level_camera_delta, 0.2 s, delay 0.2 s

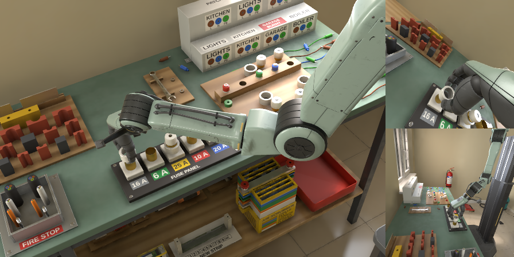R -231 877 789, 0 100 0, -47 0 88, 37, tips 19 28 149, 30 83 150, 8 84 150, -14 52 67. Base. Camera 975, -4 71 70, 100 6 0

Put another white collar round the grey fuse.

R499532500500500500485t501511498i499494499m500495498r500500500
